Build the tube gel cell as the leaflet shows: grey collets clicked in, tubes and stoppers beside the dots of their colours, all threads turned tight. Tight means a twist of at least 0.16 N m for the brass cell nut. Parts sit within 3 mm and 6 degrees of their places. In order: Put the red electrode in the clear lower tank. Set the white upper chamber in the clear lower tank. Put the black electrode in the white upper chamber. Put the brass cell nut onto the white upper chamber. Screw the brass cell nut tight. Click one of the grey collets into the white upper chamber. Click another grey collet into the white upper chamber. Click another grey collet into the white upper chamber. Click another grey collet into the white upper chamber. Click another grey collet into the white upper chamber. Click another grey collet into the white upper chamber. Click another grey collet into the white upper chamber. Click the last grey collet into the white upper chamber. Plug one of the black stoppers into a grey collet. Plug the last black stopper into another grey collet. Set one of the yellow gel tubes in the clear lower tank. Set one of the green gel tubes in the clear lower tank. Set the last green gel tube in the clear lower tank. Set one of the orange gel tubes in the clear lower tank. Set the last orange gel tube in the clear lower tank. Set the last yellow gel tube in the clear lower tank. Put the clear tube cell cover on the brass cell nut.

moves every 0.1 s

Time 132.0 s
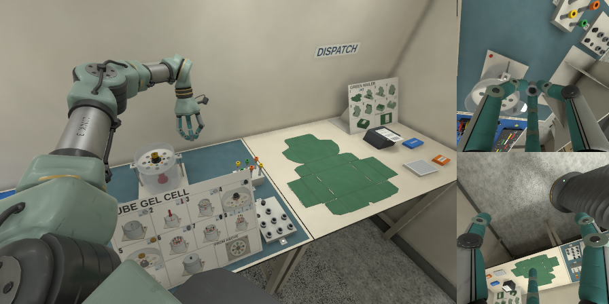C540 R636552227500600500416500554142t500418647i571541647m429541647e619514162 L462607401507598481596488475017t500515647i515491647m486491646e432540348 E533540

L455479486499523493500t500492496i491506495m508504496e468496489
L454479484499523493500t500491496i490507495m509505496
L453480482499523493500i489507494m509505495
L453483480499523493500e467499484
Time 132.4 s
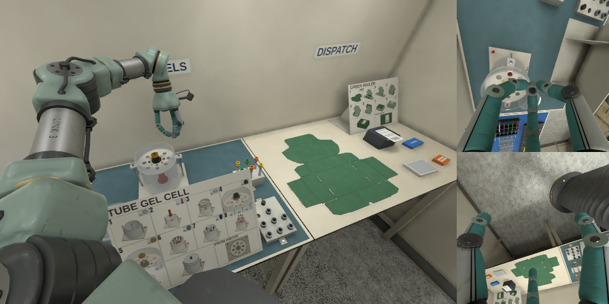C540 R636552227500600500416500554142t500418647i571541647m429541647e619514162 L446600396510597478584480450016t500515647i515491646m486491646e419538343 E533540

L453492479499523493500e467504483
L454505479499522493500t500491496
L459524481499520494500
L466541485499516495500
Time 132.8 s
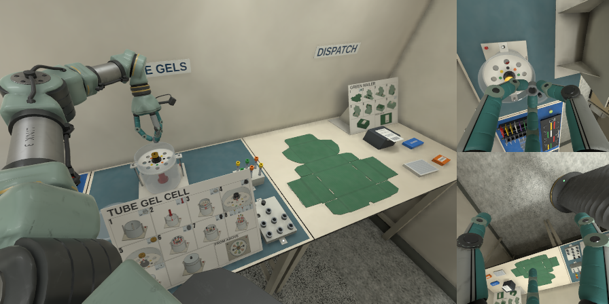C540 R636551227500600500416500554142t500418647i571541647m429541647e619514162 L431603389512596475567474431016t500515647i515491646m486491646e407541337 E533540

L478550489499511497500
L487548494500506498500
L495536497
L498524498
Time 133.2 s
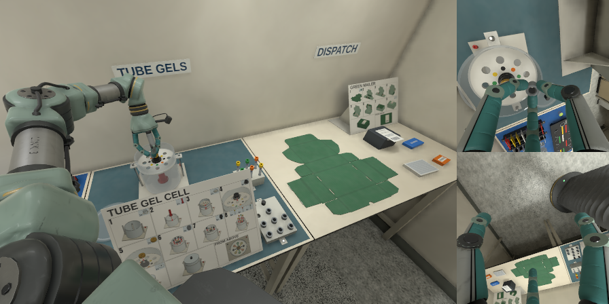C540 R636551227500600500416500554142t500418647i571541647m429541647e619514162 L427619387512596473561472426016t500515647i515491646m486491646e404548335 E533540

L500511498
hold
L500500498
hold
hold
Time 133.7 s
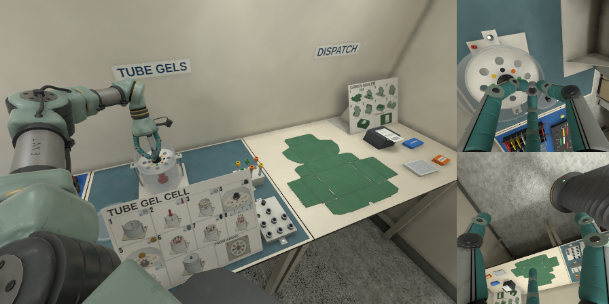C540 R636552227500600500416500554142t500418647i571541647m429541647e619514162 L427621387512596474561472426016t500515647i515491646m486491646e404550336 E533540

hold
hold
L501498498
hold
hold
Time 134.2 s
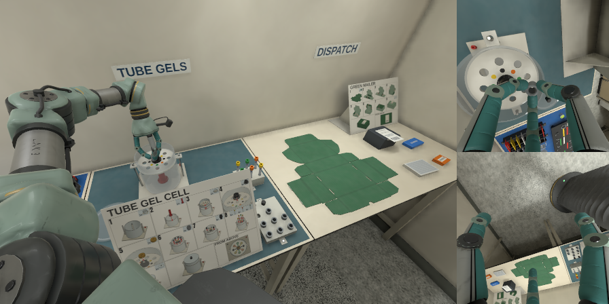C540 R636552227500600500416500554142t500418647i571541647m429541647e619514162 L427621387512596474561472426016t500515647i515491646m486491646e404549336 E533540

hold
L500503498
L501509498
L501517497500500499500
L501522497
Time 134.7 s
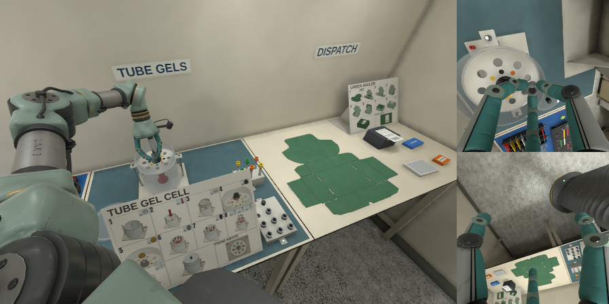C540 R636552227500600500416500554142t500418647i571541647m429541647e619514162 L427624387512596474561472426016t500515647i515491646m486491646e404551336 E533540

L500521497
L499517498
L499511499
L500508499
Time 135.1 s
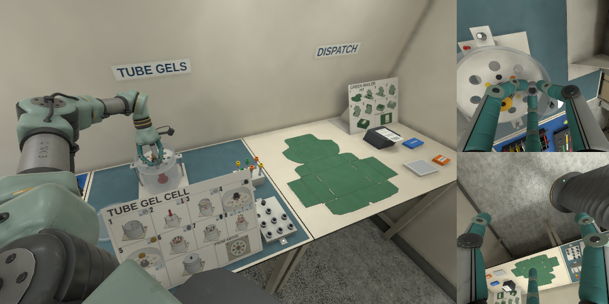C540 R636552227500600500416500554142t500418647i571541647m429541647e619514162 L427631387513596473561471426016t500515647i515491646m486491646e405553336 E533540

L500504500
L500503500
Li489506495m508506496
L500501499
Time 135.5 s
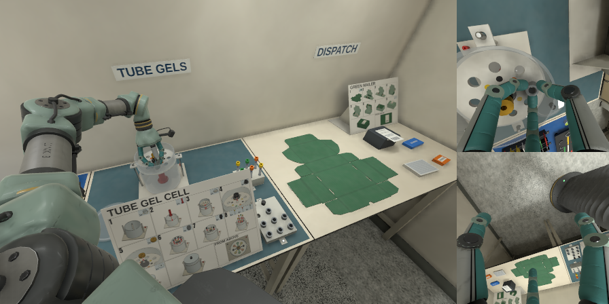C540 R636552227500600500416500554142t500418647i571541647m429541647e619514162 L427632387513596474561471426016t500515647i515491646m486491646e405554337 E533540

Lt501494497i492504496m505504497
L500500499m506504497
Li493505496
hold
